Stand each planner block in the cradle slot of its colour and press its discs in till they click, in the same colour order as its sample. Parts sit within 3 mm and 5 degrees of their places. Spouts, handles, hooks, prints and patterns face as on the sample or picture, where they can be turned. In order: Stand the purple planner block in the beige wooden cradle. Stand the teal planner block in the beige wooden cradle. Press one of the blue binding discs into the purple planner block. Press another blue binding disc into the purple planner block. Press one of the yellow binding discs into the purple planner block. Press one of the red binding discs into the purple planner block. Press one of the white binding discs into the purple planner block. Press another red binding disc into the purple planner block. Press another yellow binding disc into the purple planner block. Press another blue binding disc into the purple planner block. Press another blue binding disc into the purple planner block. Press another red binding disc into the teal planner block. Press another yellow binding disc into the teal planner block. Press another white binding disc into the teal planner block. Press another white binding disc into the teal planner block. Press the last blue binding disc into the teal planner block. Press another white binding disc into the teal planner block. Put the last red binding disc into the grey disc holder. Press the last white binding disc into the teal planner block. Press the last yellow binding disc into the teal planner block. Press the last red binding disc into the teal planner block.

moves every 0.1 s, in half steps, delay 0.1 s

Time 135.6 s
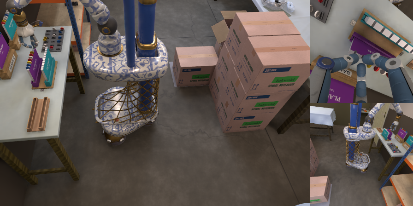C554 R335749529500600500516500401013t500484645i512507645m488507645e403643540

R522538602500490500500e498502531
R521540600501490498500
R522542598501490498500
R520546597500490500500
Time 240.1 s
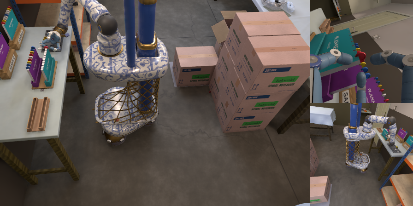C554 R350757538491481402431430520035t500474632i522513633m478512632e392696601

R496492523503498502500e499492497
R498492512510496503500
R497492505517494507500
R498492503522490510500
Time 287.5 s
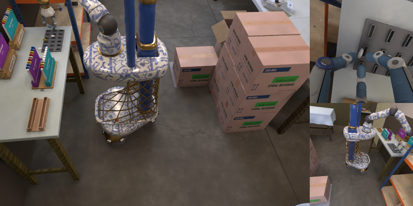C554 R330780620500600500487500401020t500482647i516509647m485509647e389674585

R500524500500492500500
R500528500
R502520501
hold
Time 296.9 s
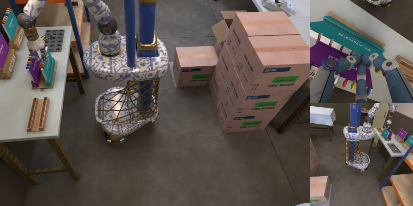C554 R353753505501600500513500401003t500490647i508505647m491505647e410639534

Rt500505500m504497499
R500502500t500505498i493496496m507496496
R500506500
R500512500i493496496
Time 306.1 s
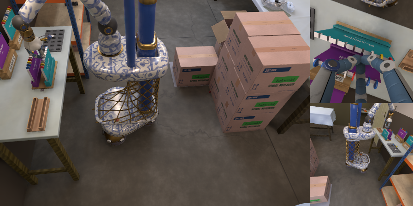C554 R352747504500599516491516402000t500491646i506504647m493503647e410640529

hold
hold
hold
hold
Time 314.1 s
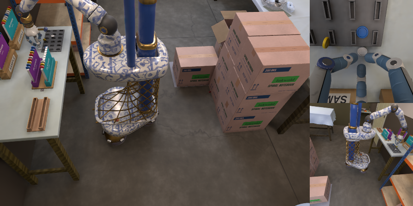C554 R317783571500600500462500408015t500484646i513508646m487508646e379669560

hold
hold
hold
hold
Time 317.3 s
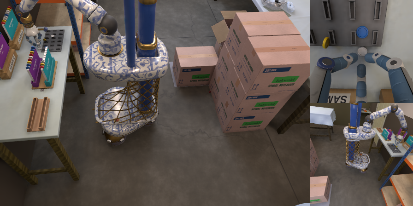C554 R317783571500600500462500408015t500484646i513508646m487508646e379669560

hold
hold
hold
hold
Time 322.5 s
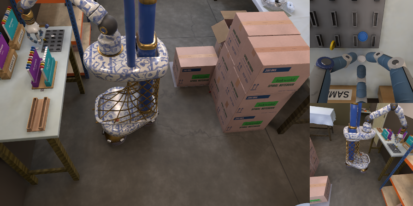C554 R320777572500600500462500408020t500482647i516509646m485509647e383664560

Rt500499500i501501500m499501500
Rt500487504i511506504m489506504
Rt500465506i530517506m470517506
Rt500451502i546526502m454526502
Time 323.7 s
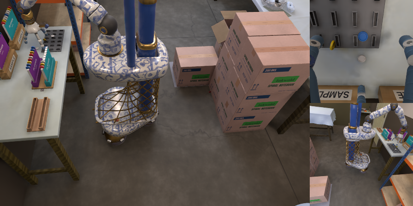C554 R320777572500600500462500408142t500422647i569540647m431540647e383664560

Rt500509499i491495499m509495499
Rt500505499i491495499m508495499
Rt500504500i491495500m509495500
Rt500504500i490494500m510494500
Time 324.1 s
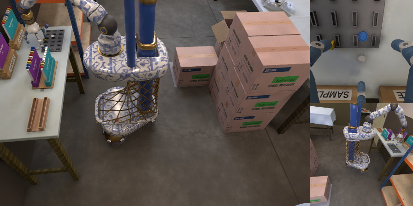C554 R320777572500600500462500408115t500434646i557533647m443533647e383664560

Rt500506500i489494500m510494500
Rt500507500i490494500m510494500
Rt500508500i490494500m510494500
Rt500508500i490494497m510494498
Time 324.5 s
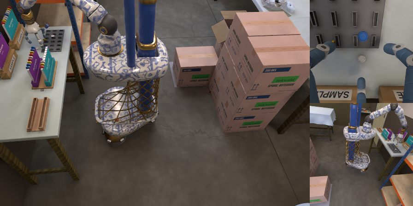C554 R320777572500600500462500408092t500441647i545526647m455526647e383664560

Rt500508500i490494493m510494494
Rt500508500i490494489m510494489
Rt500508500i489494489m511494488
Rt500511494i490494493m510494492
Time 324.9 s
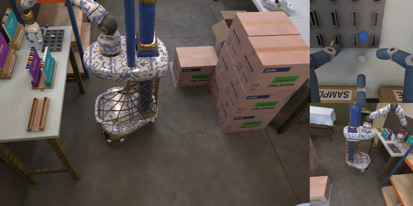C554 R320777572500600500462500408065t500451647i531518638m468518639e383664560

Rt500512490i491495496m509495496
Rt500511488i498499499m503499499
Rt500512491i497498499m504498499
Rt500509495i498499500
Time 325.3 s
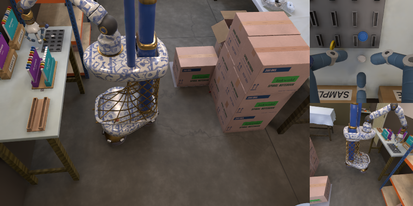C554 R320777572500600500462500408042t500466636i523513633m477514633e383664560

Rt500507498
Rt500500502i497499499m503498499
Rt500502499i488493493m512493493
Rt500498499i500499500m500500501
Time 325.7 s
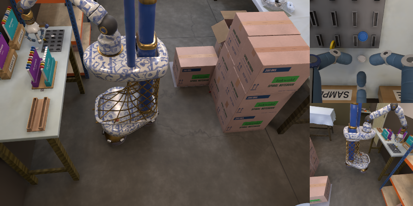C554 R320777572500600500462500408033t500473634i520512632m480512632e383664560

Rt500503499i503501502m497501502
Rm494503503
Ri503502501
hold
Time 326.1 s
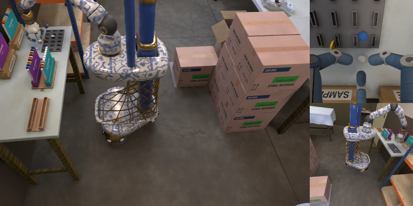C554 R320777572500600500462500408031t500475633i520511633m480511632e383664560

R500500500500502500500
R489508498500504500500
R476518498500508500500
R468524495500512500500
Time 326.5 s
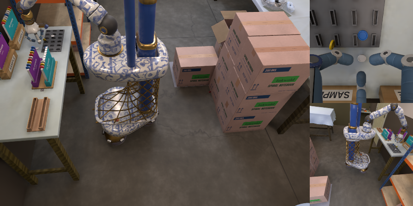C554 R319779571500600500460500408032t500476633i521512632m480512632e382665560

R466526494500512500500
R477518496500508500500
R489508498
hold
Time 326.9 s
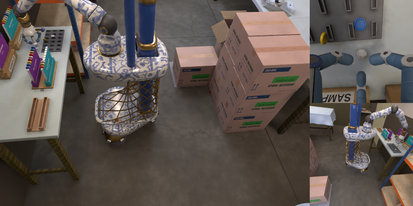C554 R313783571501600500454500411032t500476633i521512632m480512632e377671559

hold
hold
R499514502
R497526501
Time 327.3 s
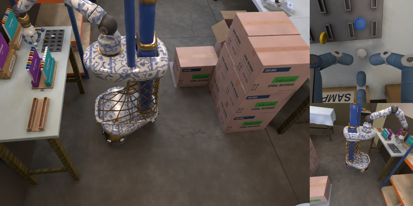C554 R313783571501600500454500411032t500476633i521512632m480512632e377672559

R498530499
R500526500
R502524501
R500522500
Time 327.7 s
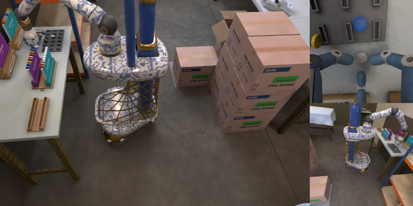C554 R313789571501600500454500411032t500476633i521512632m480512632e375675560

R500520500
R500518500
R500512500
hold
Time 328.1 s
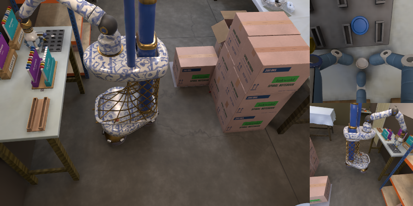C554 R312793571501600500454500411031t500476633i521512632m480512632e374678560

hold
Rt500505500i496498500m503498500
hold
Rt500505500m504498500
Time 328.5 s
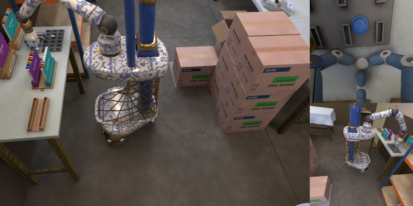C554 R312793571500600500454500411028t500478632i519511632m481511632e374678560

Rt500503501i496498501m504498501
Rt500503501i496498501
Rt500503501m504498501
Rt500499500i501500500m504498500
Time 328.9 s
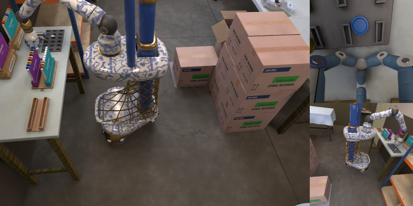C554 R312793571500600500454500411019t500483633i515509633m485508632e374678560

Rt500500499i499499500m501500500
Rt500502498i496497498m503499498
Rt500504498i494497497m504498497
hold
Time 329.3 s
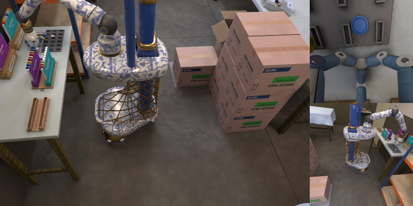C554 R312793571500600500454500411018t500482632i515509633m486508632e374678560

Rm503498498
hold
hold
R500496500
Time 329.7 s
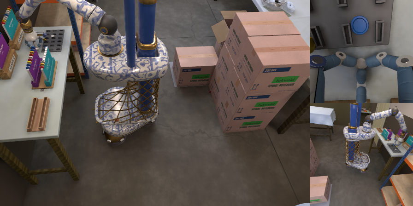C554 R312793571500600500454500411017t500483632i514509632m486508632e374678560

R500488500
R500482500
R503478499
R501470498
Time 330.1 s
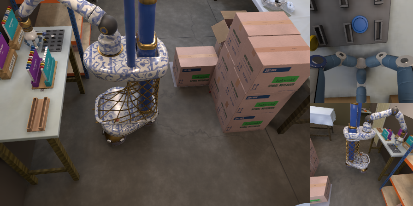C554 R312791571500600500454500411017t500483633i514509632m486508632e374677560

R500460500
R500458500
R500464500
R500478500
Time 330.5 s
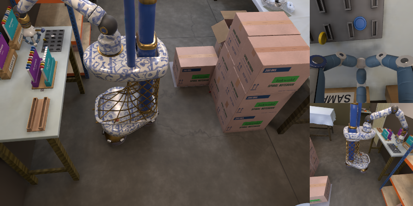C554 R313783571500600500454500411017t500483633i514509632m486508632e377672559

hold
R500498500
hold
hold
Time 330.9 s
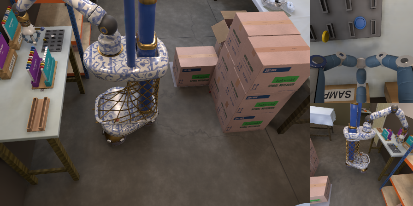C554 R313781571501600500454500411017t500483633i514509632m486508632e378671559

R502500497498504499500
R507500492498508499500i496496497m503497498
R512500486496514500500
R515500481494518499500
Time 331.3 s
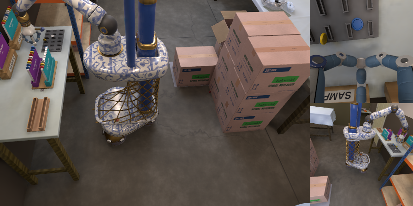C554 R313781569501600499450500413017t500483633i514508632m486508632e378670559

R518502480495522497500
R517502478493522496500
R519500474492522498500
R520500477492522498500
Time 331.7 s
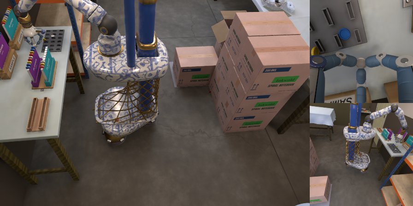C554 R317781565502600494438497422017t500483633i514508632m486508632e379668558

R522500478492524498500
R522502478493524496500
R520500481493522496500
R521500484490520497500
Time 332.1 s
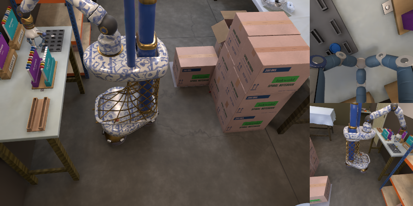C554 R321782560502599489425494434017t500483633i514508632m486508632e380666558

R520500489483512497500
R518500492479504497500
R517500494476500498500
R517500494474500497500
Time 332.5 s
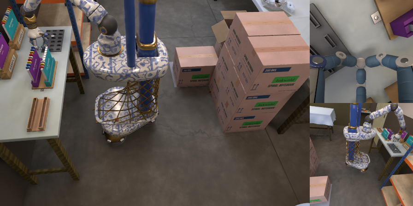C554 R325782557503597477420488441017t500483633i514508632m486508632e382665562

R521500496474500497500e506512538
R520500498474500497500
R520500498474500497500
R519502499475500495500
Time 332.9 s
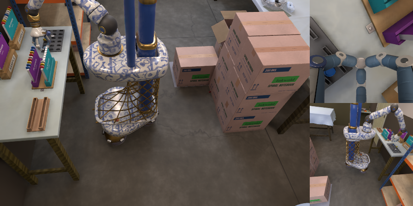C554 R329781556505591460420480444017t500483633i514508632m486508632e384667570

R519502499475500495500
R520500498474500497500
R520500498476500498500
R519500499476500498500
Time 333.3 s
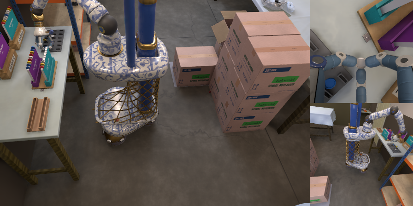C554 R334781555507583444419472448017t500483633i514508632m486508632e385671578

R517502498477500496500
R516502500479500497500
R513500498483500497500
R508500498489500498500t500504497i497496498
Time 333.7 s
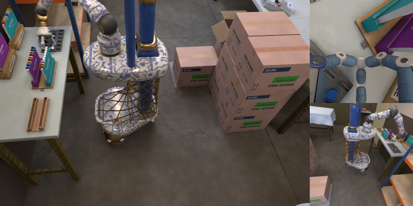C554 R337781555509573432419466453017t500483633i514508632m486508632e387676585

hold
R502500501
hold
hold
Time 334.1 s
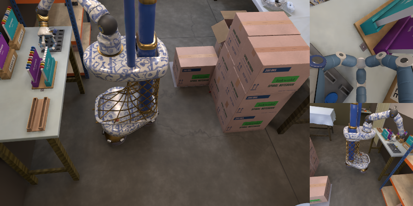C554 R338781554509571430418465454017t500482633i514508633m486508632e387678587

hold
hold
Rm502497499
hold
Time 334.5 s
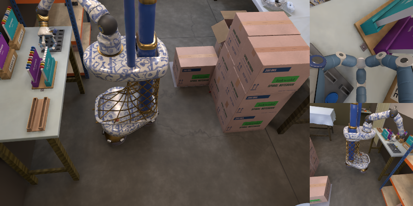C554 R338781554509571430418465454017t500482633i514508633m486508632e387678587

hold
hold
Ri496498498m503497497
hold
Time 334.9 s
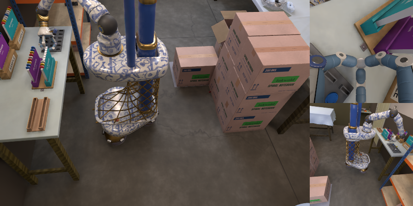C554 R338781554509571430418465454017t500483632i515507633m485507633e387678587

hold
hold
hold
hold
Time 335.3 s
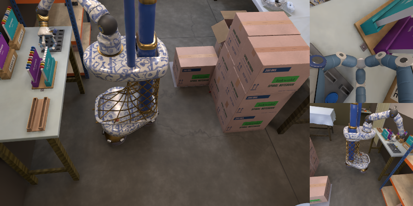C554 R338781554509571430418465454017t500483632i514507633m485507633e387678587

hold
hold
hold
hold
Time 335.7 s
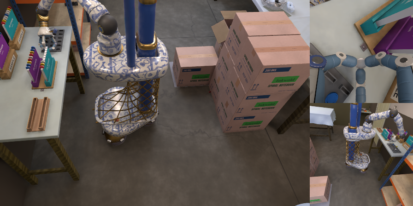C554 R338781554509571430418465454017t500483632i514507633m485507633e387678587

Rt500503499m505497497
hold
hold
hold
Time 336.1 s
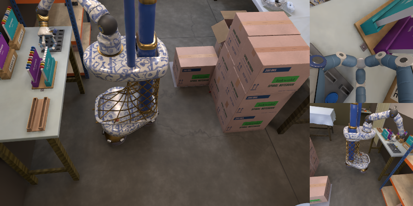C554 R338781554509571430418465454017t500483633i514507633m485507633e387678587

Ri498499498m503498497
Rt500502499m503498498
hold
Ri497500499
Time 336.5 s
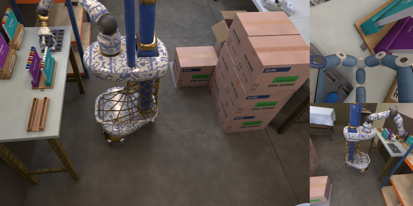C554 R338781554509571430418465454017t500483633i514507632m485507632e387678587

hold
hold
hold
hold
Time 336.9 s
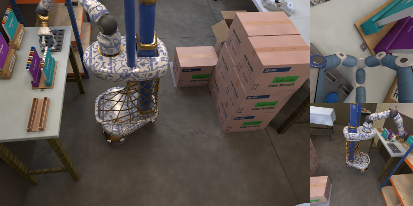C554 R338781554509571430418465454017t500483633i514508633m485507632e387678587

hold
hold
hold
hold
